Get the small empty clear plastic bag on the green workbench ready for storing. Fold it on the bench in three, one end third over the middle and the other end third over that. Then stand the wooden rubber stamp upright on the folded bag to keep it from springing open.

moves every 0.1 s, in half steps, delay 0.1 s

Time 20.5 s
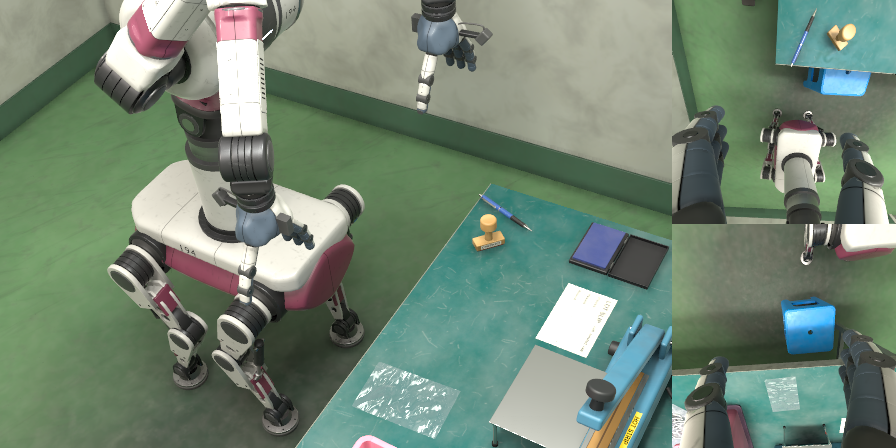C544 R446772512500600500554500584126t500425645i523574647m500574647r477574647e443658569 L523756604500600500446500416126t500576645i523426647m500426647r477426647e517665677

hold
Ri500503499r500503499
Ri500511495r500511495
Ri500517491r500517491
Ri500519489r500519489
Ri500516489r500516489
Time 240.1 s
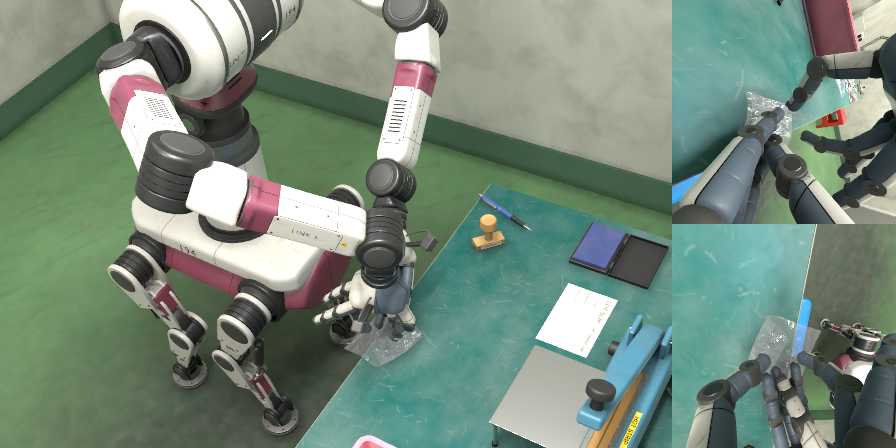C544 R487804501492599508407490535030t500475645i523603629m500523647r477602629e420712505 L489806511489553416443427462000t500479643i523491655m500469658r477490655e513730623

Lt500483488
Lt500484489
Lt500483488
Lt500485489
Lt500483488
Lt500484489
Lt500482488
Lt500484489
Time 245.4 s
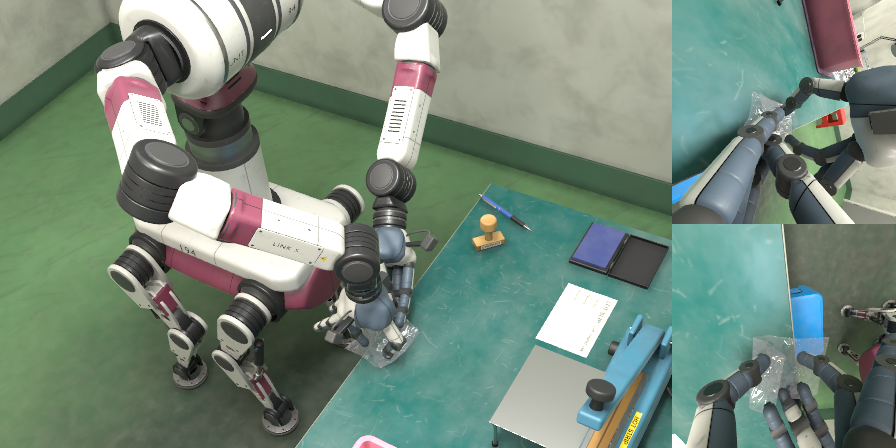C544 R484812499503600504419500558030t500475645i523603629m500523647r477602629e414714502 L489806511489553416442427462000t500479643i523491655m500469658r477490655e513730624

Lt500484489
Lt500483488
Lt500484489
Lt500483488
Lt500484489
Lt500483488
Lt500484489
Lt500483488
Lt500484489
Lt500483488
Rt500501501 Lt500484489e493490491
Lt500483488e489480487
Lt500484489e485478485
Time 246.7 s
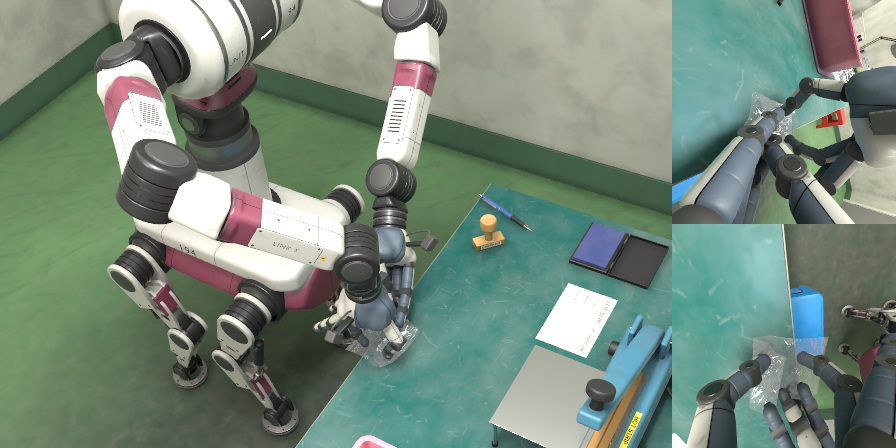C544 R484812499503600503419501558030t500475645i523603629m500523647r477602629e414714502 L489806511489553416443427462000t500479643i523491655m500469658r477490655e513729623

Lt500483488e485480485
Lt500484489e483480485
L500504500t500483488
L500502502t500484489
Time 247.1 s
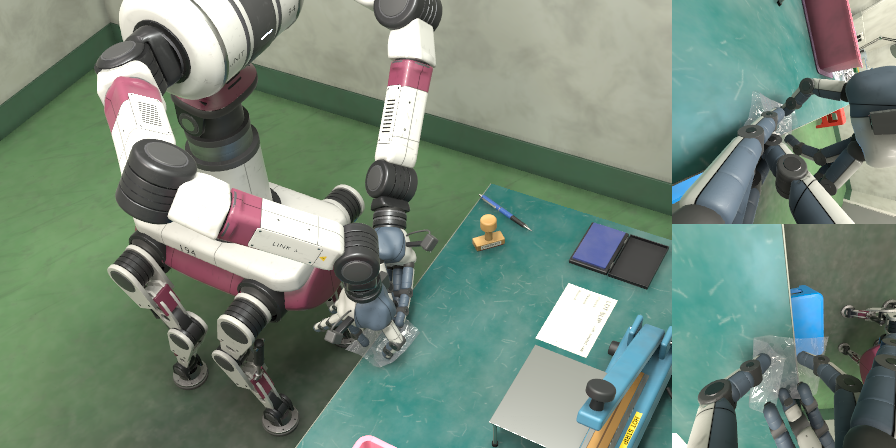C544 R484812499504600503419501558030t500476645i523603629m500523647r477602629e414714502 L489806511489553416443427462000t500479643i523491655m500469658r477490655e510724620

L499496506502504500500t500483488
L499488510500506500500t500485489
Rt500500499 L499482510502504504500
L499478508503502510500t500485489
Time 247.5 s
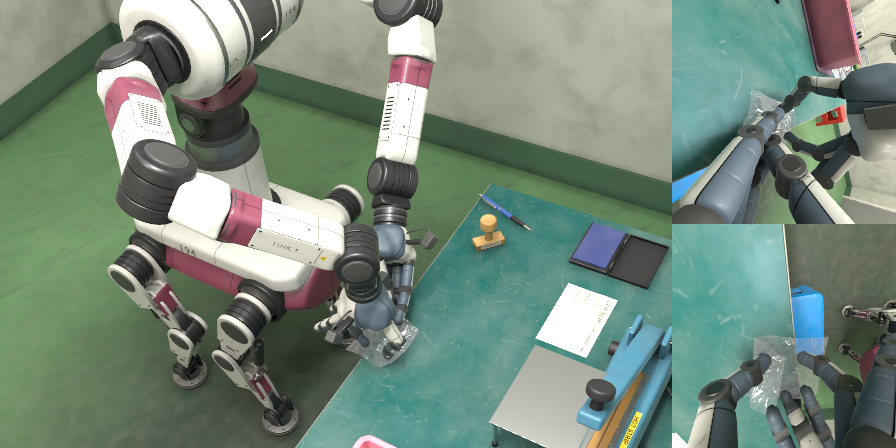C544 R484812499504600503419501558029t500476645i523603629m500523647r477602629e414714502 L489805512487553416442427463000t500478642i523491655m500467658r477490655e511723621

L506474503504498518500t500483488
L512472497506494527500t500484489
L515474491507490531500t500485489m500522498
L515480487507488533500t500487489
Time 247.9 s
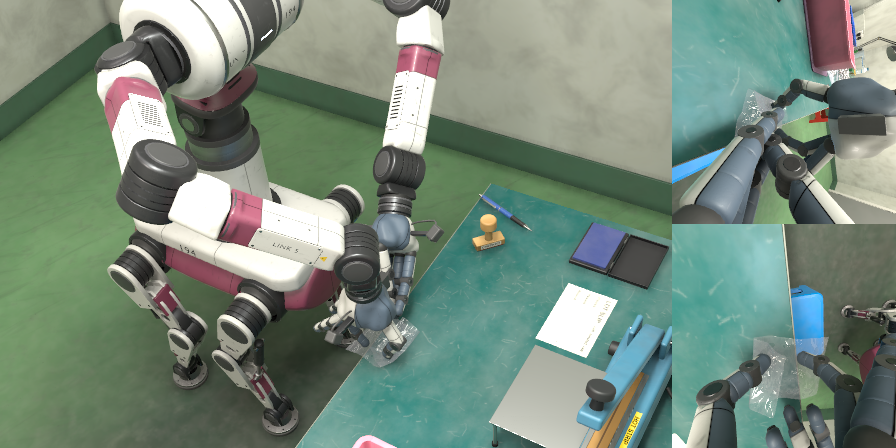C544 R484812499503600504419501558030t500476644i523603629m500523647r477602629e414714502 L490799513481554418452422460000t500478642i523491655m500466658r477490655e515722625

Rt500500501 L517490485509488533500m500522499
L519496484509488533500t500486487m500521499
L522498482509486533500t500485485m500520499
L522500482509486533500t500485485m500519499
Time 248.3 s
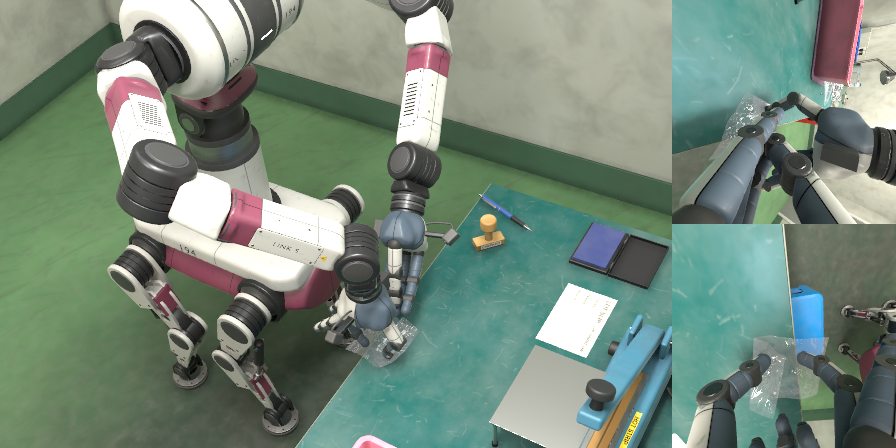C544 R484812499503600504419501558030t500476645i523603629m500523647r477602629e414714502 L494796510476554419475416451000t500479643i523491655m500467658r477490655e516726626

L522500482511486531500t500482484m500520498
L520500482511486531500t500483486m500522498
L518502481510488529500t500480484m500514499
Rt500499500 L518506481508490527500t500478484m500520498e483534489
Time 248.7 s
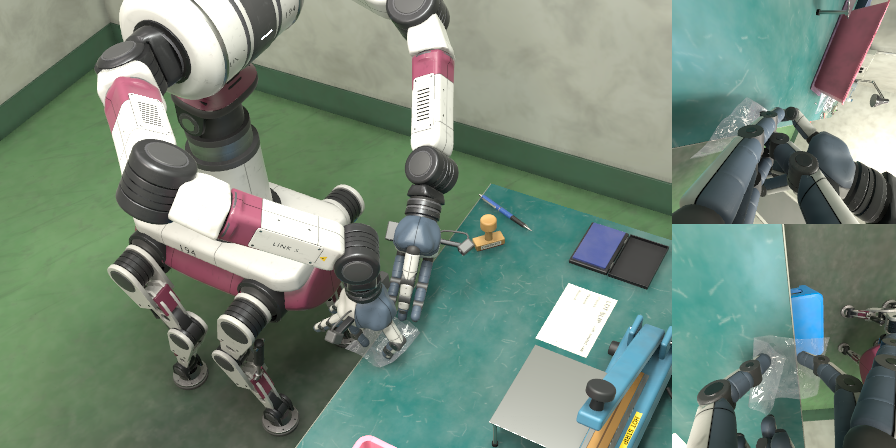C544 R484812499503600504419501558030t500476645i523603629m500523647r477602629e414714502 L498796506471554421501418443000t500482643i523491655m500469658r477490655e514730624

L514508481508490523500t500480486m500515499e479536486
L509514483508492521500m500521498e473532482
L507512485507494515500t500480485m500516499e473524482
L505510488503496508500t500480485m500521498e477518486
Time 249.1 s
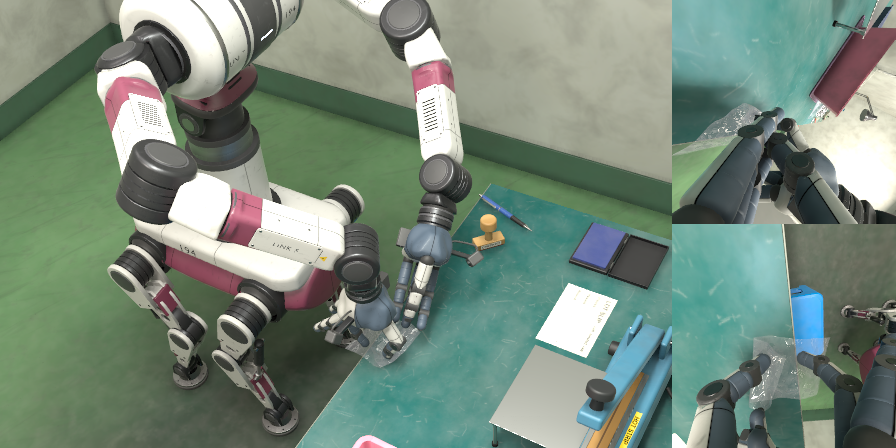C544 R484812499503600504419501558030t500475645i523603629m500523647r477602629e414714502 L501797503467553422519423439000t500481644i523491655m500468658r477490655e510737621

L505504492502498504500t500479486m500517499
Lt500480486m500522498
Lt500480486m500517499
L500502500t500483487m500522498
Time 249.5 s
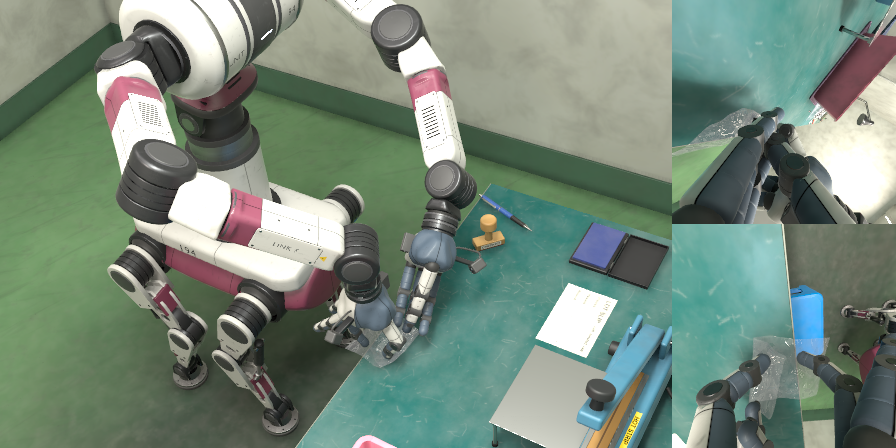C544 R484812499503600504419501558030t500475645i523603629m500523647r477602629e414714502 L501798501466553423524425438000t500480644i523491655m500467658r477490655e506740619

Lt500484487m500515499
Rt500500501 Lt500484486m500521499
Lm500514500
Lt500484485m500519499
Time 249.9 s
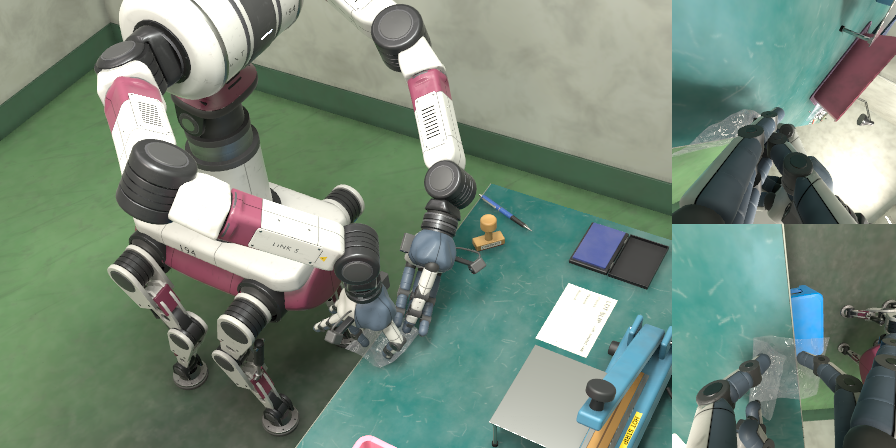C544 R484812499503600504419501558030t500475645i523603629m500523647r477602629e414714502 L501799501466553423524425438000t500480643i523491655m500468658r477490655e506740619

Lt500484485
Lt500486486m500519499
Lt500484484m500518499
Lt500483482m500517499
Lt500487486m500516499
Lt500486485m500515499
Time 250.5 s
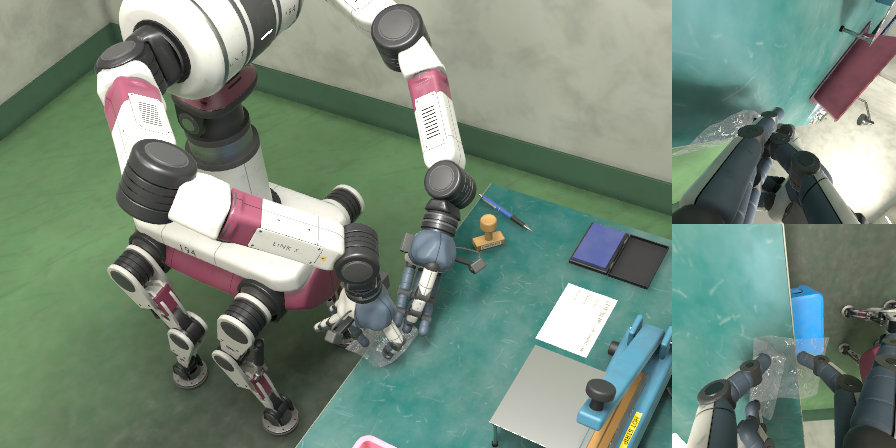C544 R484812499504600504419501558030t500476645i523603629m500523647r477602629e414714502 L501799501466553423524425438000t500481641i523491655m500469658r477490655e506740619

Lt500483482
Lt500484484m500508500
Rt500499500 L500502498t500485486m500513499
L500504498m500507500
L500508500m500512499
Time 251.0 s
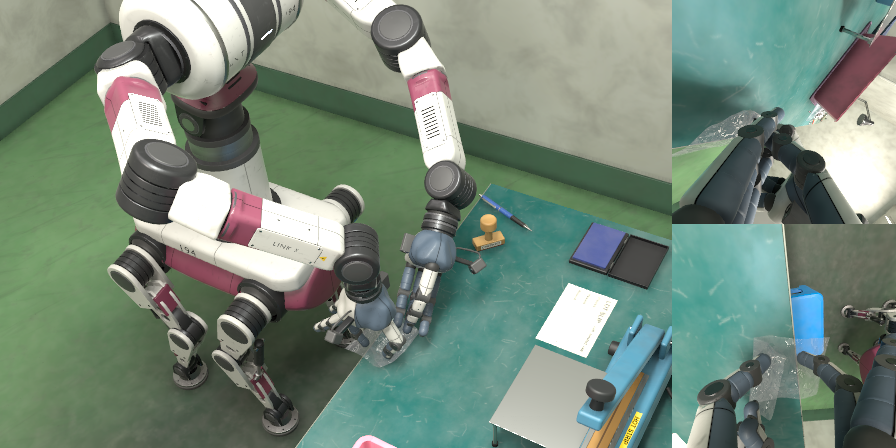C544 R484812499504600504419501558030t500476645i523603629m500523647r477602629e414714502 L501799501466553423524425438000t500483641i523491655m500470658r477490655e506740619

L498512500
L498514500t500485488m500507500
L498512500m500508499
L500510502m500507499
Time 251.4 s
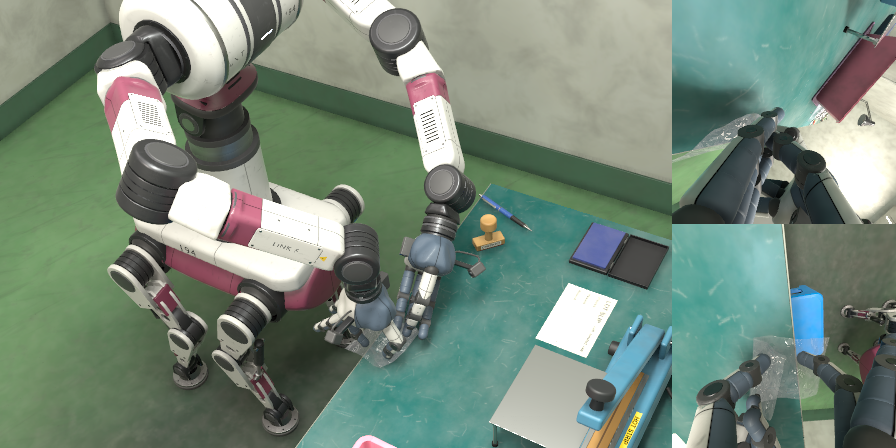C544 R484812499503600504419501558030t500475645i523603629m500523647r477602629e414714502 L501801501466553423524425438000t500484641i523491655m500471658r477490655e505742619

L498508502t500484488m500509499e505510506
L498508502t500482488m500511499e505510506
L498508502t500480487m500512499e504506504
Rt500499501 L498508504t500481488m500514498e502502504
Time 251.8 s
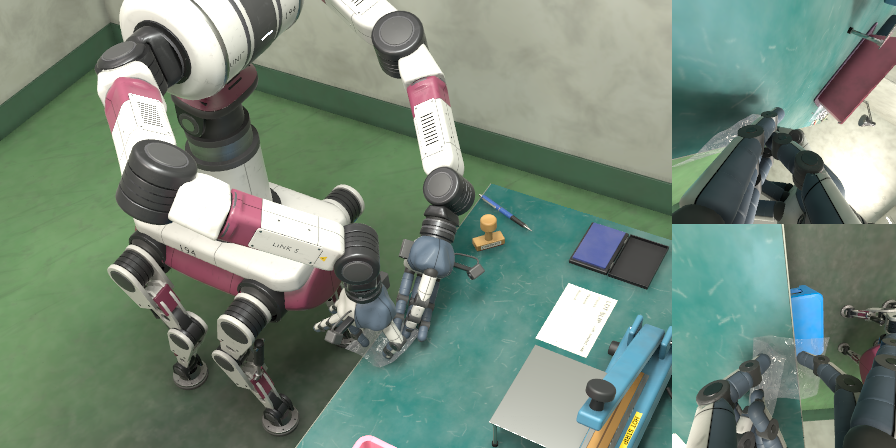C544 R484812499503600504419501558030t500475645i523603629m500523647r477602629e414714502 L501803502466553423524425438000t500483642i523491655m500470658r477490655e506743619

L498508504t500480487m500518498
L498508502m500521497
L498508502t500481487m500526496
L498506502t500482488m500525496
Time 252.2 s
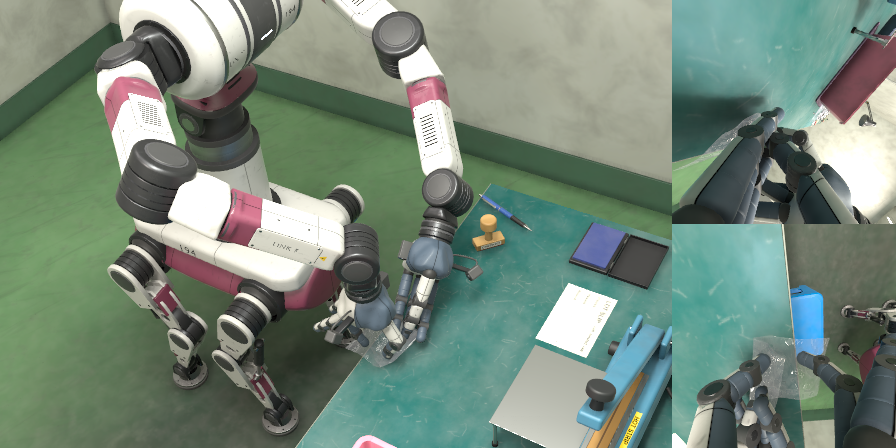C544 R484812499503600504419501558030t500475645i523603629m500523647r477602629e414714502 L500804502466553423524425438000t500482644i523491655m500469658r477490655e506744620

L500506504m500528495
Lm500531494
L500504500t500483489m500531493
L498504500t500485490m500537492
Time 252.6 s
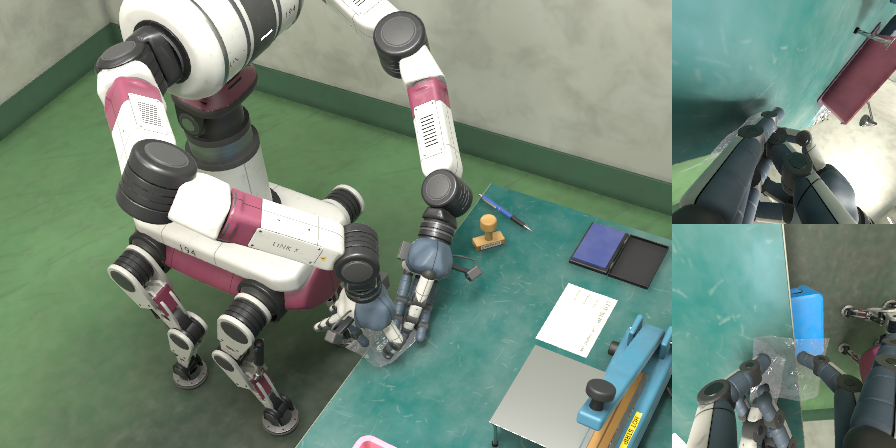C544 R484812499503600504419501558030t500475645i523603629m500523647r477602629e414714502 L500805503466553423524425438000t500479643i523491655m500470658r477490655e506744621

L498502500t500485490m500542489
Lm500544488
Lt500486491m500538492
Lt500487491m500525497
Lm500523498
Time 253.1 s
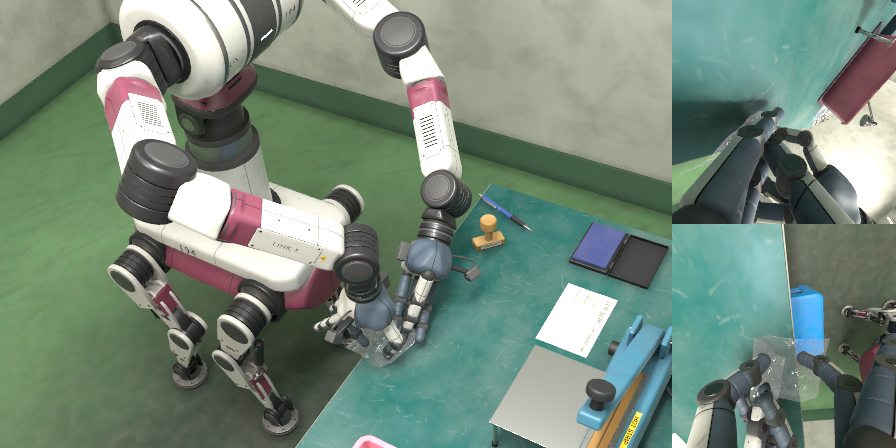C544 R484812499504600504419501558030t500475645i523603629m500523647r477602629e414714502 L500805503466553423524425438000t500478643i523491655m500469658r477490655e506744621

Lm500525497
Lm500530496
Lm500532495
Lm500535494
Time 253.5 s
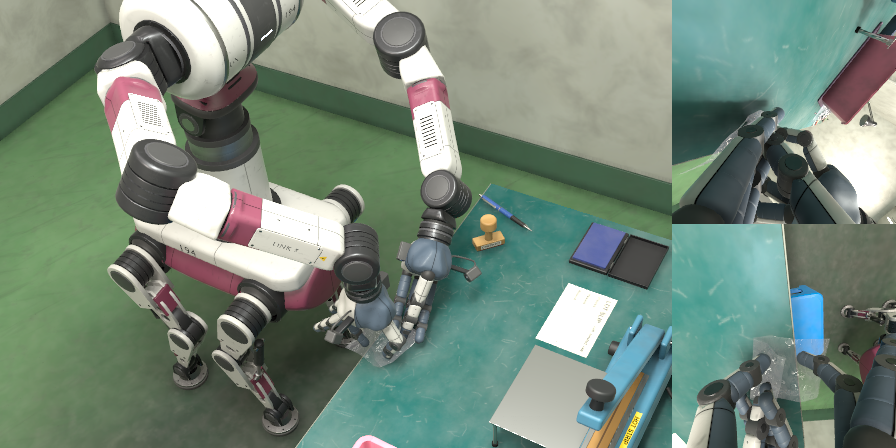C544 R484812499503600504419501558030t500475645i523603629m500523647r477602629e414714502 L500805503466553423524425438000t500480643i523491655m500469658r477490655e506745621

Rt500499500 Lm500537493
Lm500528496
Lm500523497
Lm500521498
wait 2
L500502500m500525497
L500504500m500523498
L500506500
Lm500524497
L500506500m500527497
Rt500500501 Lm500529496
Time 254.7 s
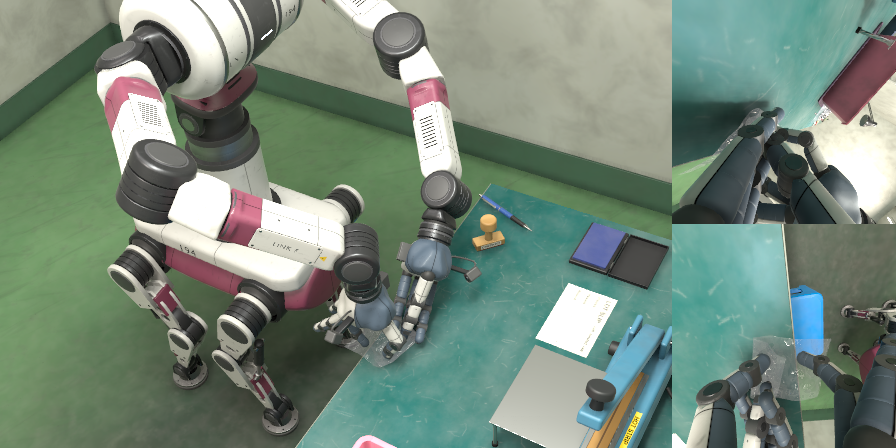C544 R484812499503600504419501558030t500475645i523603629m500523647r477602629e414714502 L500806503466553423524425438000t500479643i523491655m500468658r477490655e506745620

Lm500531495
Lm500533494
L500504498m500536493
Lm500538492
Lm500540491
Lm500542490
Lt500485490m500544489
Lm500546487
Lm500548486
Lm500549485
Lm500549485
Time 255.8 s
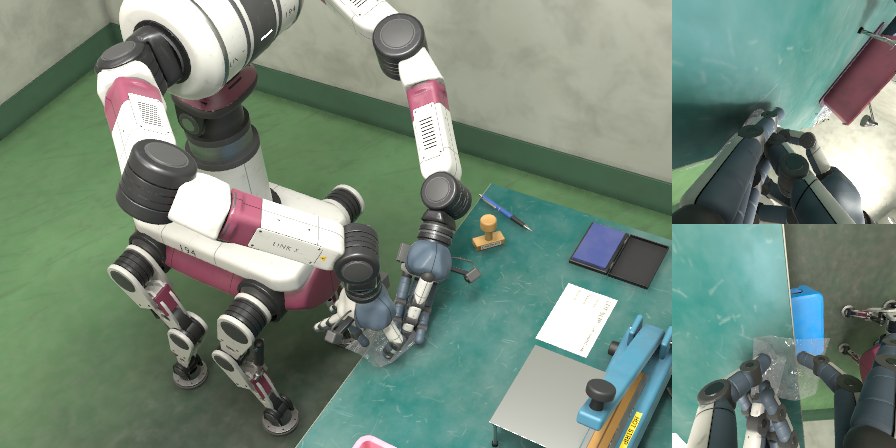C544 R484812499504600503419501558030t500476645i523603629m500523647r477602629e414714502 L499806503466553423524425438000t500481644i523491655m500472658r477490655e506745620

Rt500499500 Lm500530494
Lm500520498
Lm500518498
Lm500524497
Lm500521497
Lm500530495
Lm500528495
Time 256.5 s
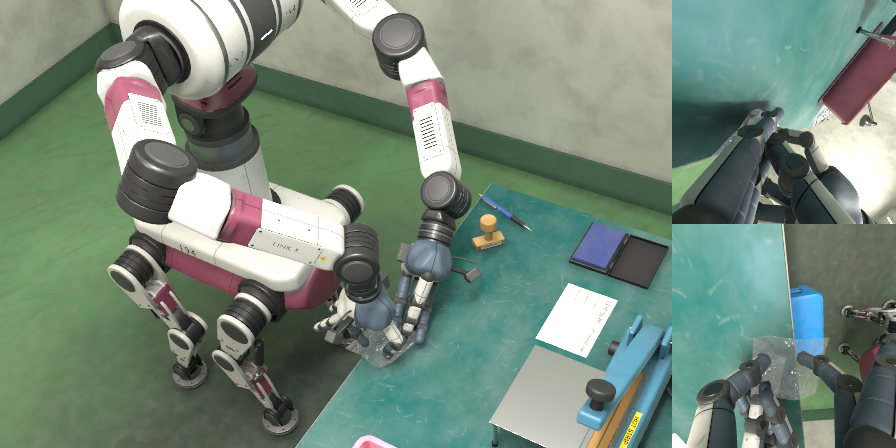C544 R484812499503600504419501558030t500475645i523603629m500523647r477602629e414714502 L499806503466553422524425438000t500483645i523491655m500470658r477490655e506745620

Lm500531494
Lm500533493
Lm500535492
Lm500535491
Lm500534492
Lm500537490
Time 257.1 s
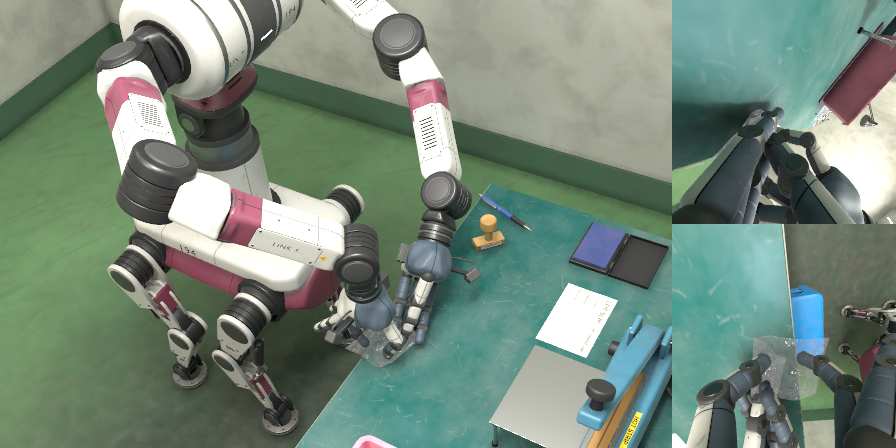C544 R484812499503600504419501558030t500475645i523603629m500523647r477602629e414714502 L499806503466553423524425438000t500481644i523491655m500472658r477490655e506745620

Lm500540489
Lm500538490
L500502500m500520498
L500504500m500514499
hold
Lt500486491m500518498
Rt500500501 Lm500520498
L500508500m500523497
Lm500525497
Lm500527496
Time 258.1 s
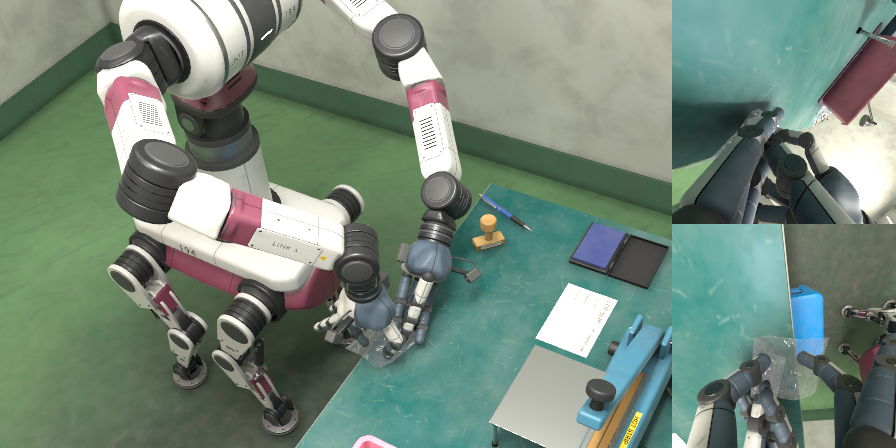C544 R484812499503600503419501558030t500475645i523603629m500523647r477602629e414714502 L500806503466553422524425438000t500479643i523491655m500470658r477490655e506745620

Lm500529495
R500504500 Lm500532495
R500502500 L500506500m500533494
R500496500 Lm500536493
R500490500 Lm500538492
R502484498 Lm500540491
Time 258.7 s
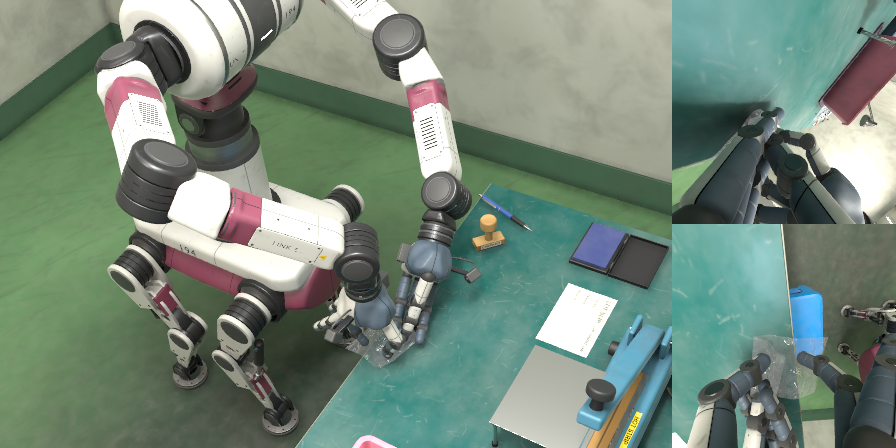C544 R484811499503600504419500558030t500475646i523603629m500523647r477602629e414713502 L500806503466553423524425438000t500481644i523491655m500471658r477490655e506745620

R502478498 Lm500542490
R502476498t500500499 Lm500544488
R502476498 Lm500546487
R502480498 Lm500548486
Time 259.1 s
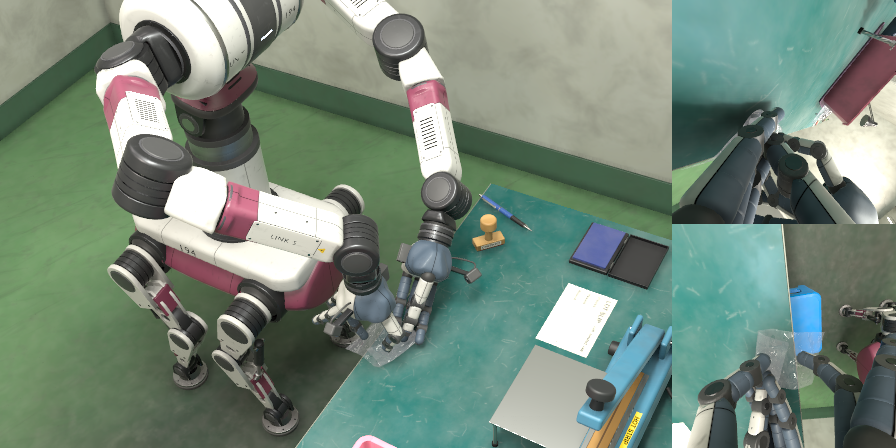C544 R484807499503600504419500558030t500475645i523603629m500523647r477602629e413711502 L500806503466553423524425438000t500481644i523491655m500472658r477490655e506745620

R500486498 Lm500550485
Lm500551484
Lm500552483
Lm500552482
Lm500552482
Lm500553481
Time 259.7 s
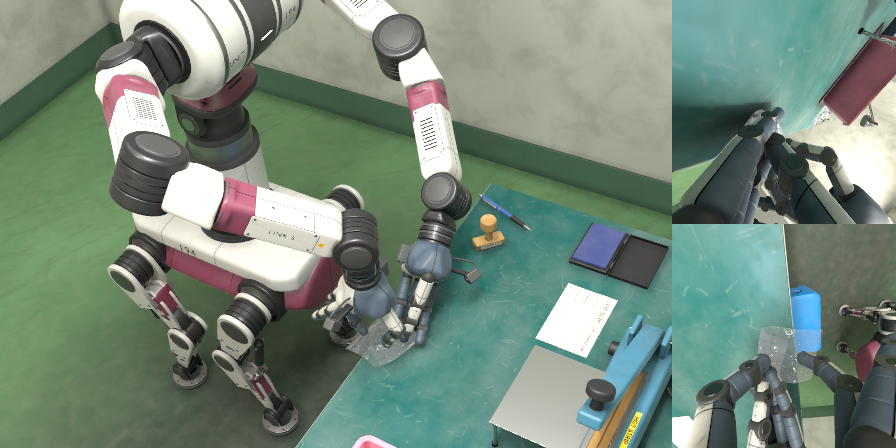C544 R484804499503600504419500558030t500475645i523603629m500523647r477602629e412709502 L500807503466553423524425438000t500482645i523491655m500474658r477490655e506746620

hold
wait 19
Re506492503
R502500502e521470512
Re529456518
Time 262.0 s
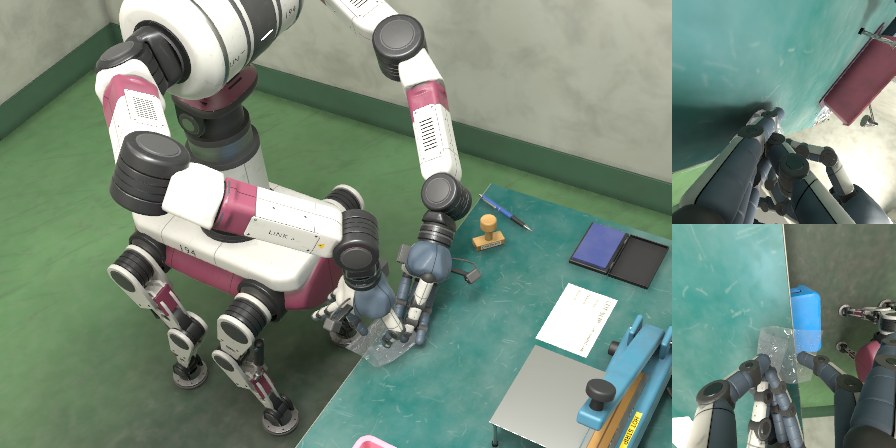C544 R484804499503600504419500558030t500475645i523603629m500523647r477602629e412709503 L500807503466553423524425438000t500483645i523491655m500474658r477490655e506746620

Re532452523
Re536456525
Re538458527 Lm500543487
Re539458531 Lm500545486
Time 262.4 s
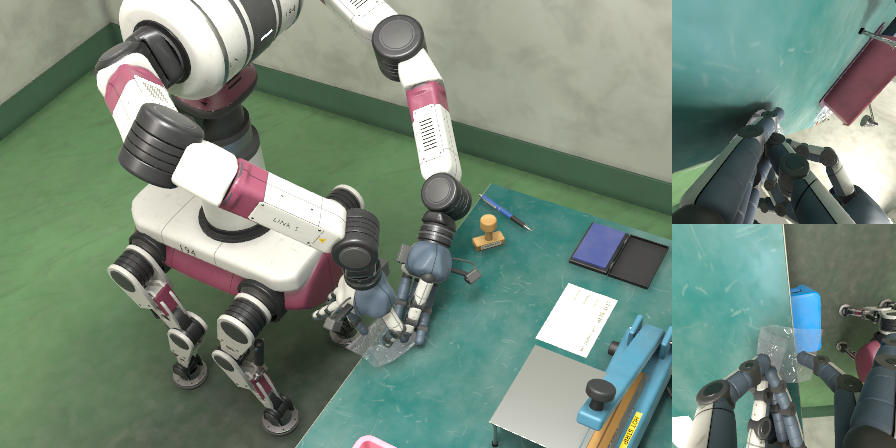C544 R484804499503600504419500558030t500475645i523603629m500523647r477602629e419699507 L500807503466553423524425438000t500483645i523491655m500474658r477490655e505746620

R498500500e537464531 Lm500547485
Re539468533 Lm500549484
R498500500500502500500t500498500m500503500e530474529 Lm500552482
R497500506496506496500e511480515 L500502500
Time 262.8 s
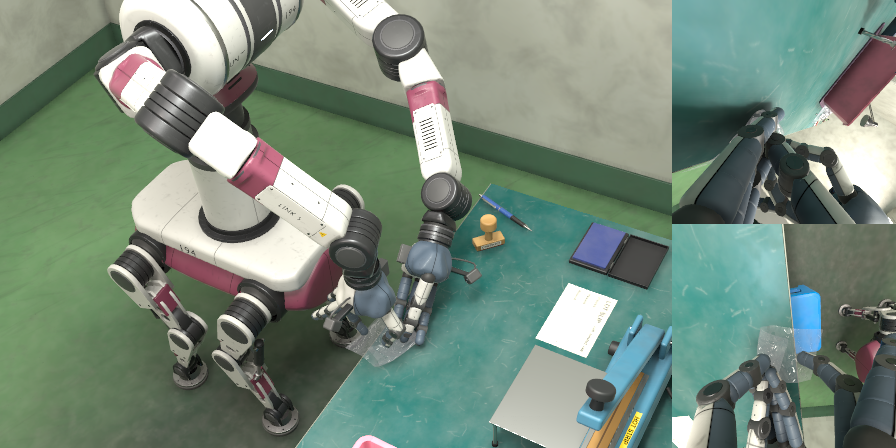C544 R484804499503600504419500558030t500475645i523603629m500523647r477602629e427692514 L500807503466553423524425438000t500483645i523491655m500474658r477490655e506746620

R493500513493512489500t500498500 Lm500552481
R486502521489518483500
R484500527486522479500 L500504498
R483500533486522477500
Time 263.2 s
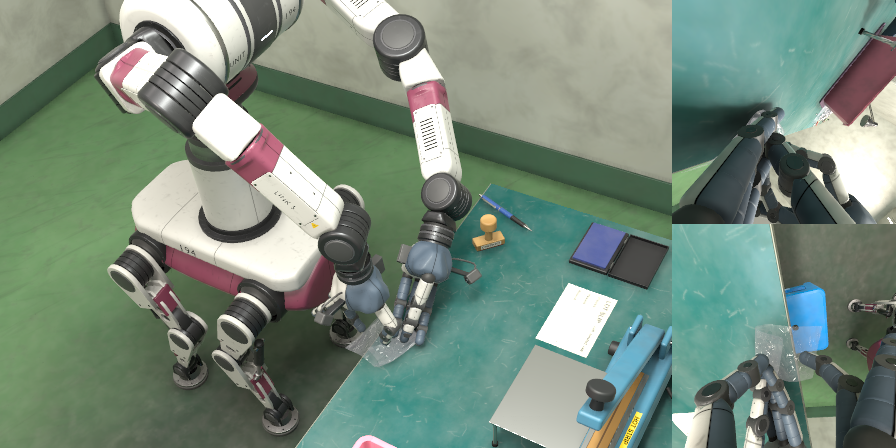C544 R483804501511599499424509565035t500473645i523603629m500526647r477602629e428685518 L500807503466553423524425438000t500483645i523491655m500475658r477490655e506746620

R483504531484518475500
R482510527480514476500
R482512525476508476500e610496626
R484514523474502476500e608530624
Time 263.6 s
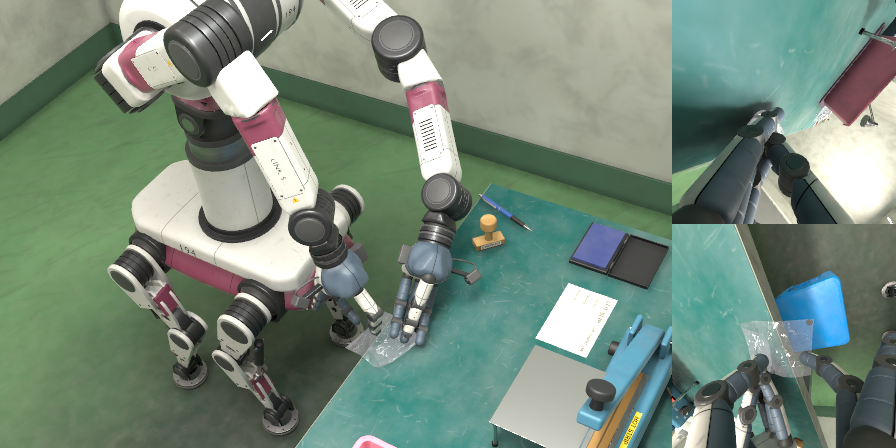C544 R479805507527595484437530572035t500473645i523603629m500526647r477602629e441676535 L500807503466553423524425438000t500483645i523491655m500475658r477490655e505746620

R484514519472500476500e593550608
R486516519472500476500e572562578
R489520517472500476500e551566542
R489528513474500478500e537570513
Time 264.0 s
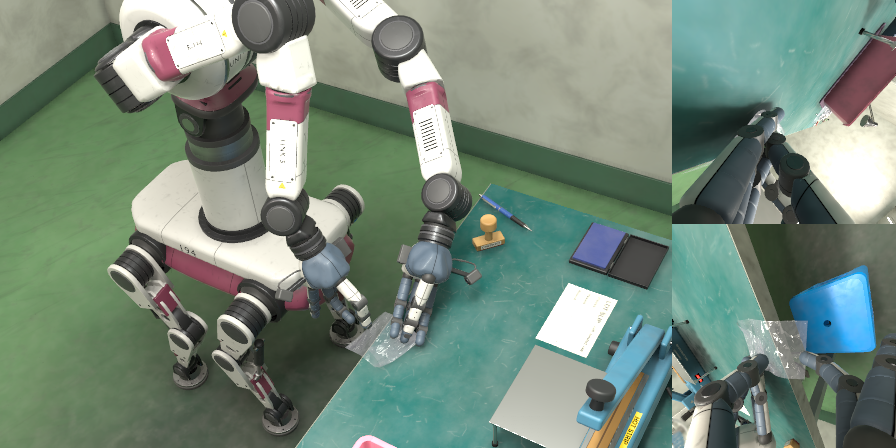C544 R476808512542584466446554564035t500473645i523603629m500526647r477602629e461684557 L500807503466553423524425438000t500483645i523491655m500475658r477490655e505746620

R491536509477500482500e530576501
R496540506479498484500e525580492
R498538504483500487500e514570481
R498530504489500489500e504552476
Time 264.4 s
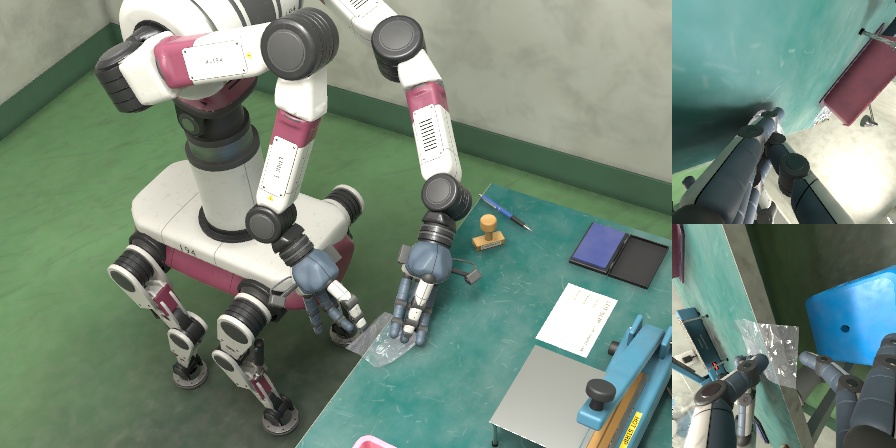C544 R474815514554570453454571553035t500473645i523603629m500526647r477602629e467700558 L500807503466553423524425438000t500483645i523491655m500475658r477490655e505746620

R498518502495500494500e500532482
R498510500e499514490
R500504500e498504496
R500500500500500500500
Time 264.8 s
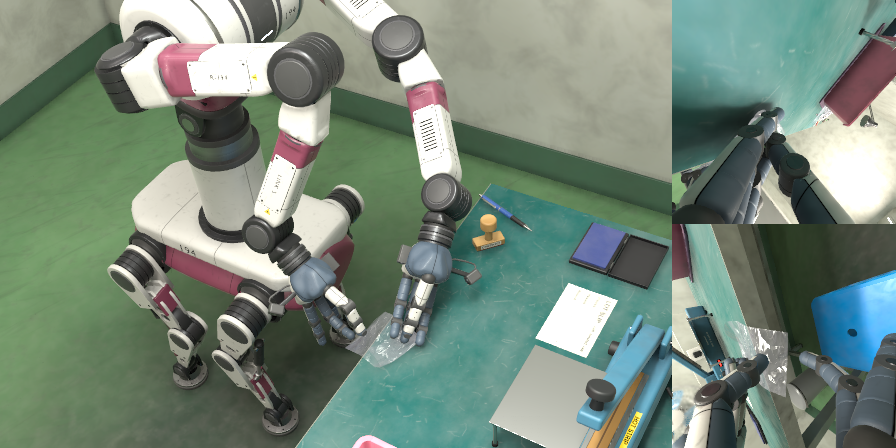C544 R474819514557564449458576549035t500473645i523603629m500526647r477602629e468707554 L500807503466553423524425438000t500483645i523491655m500475658r477490655e505746620

hold
hold
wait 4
R502500496
R507500491
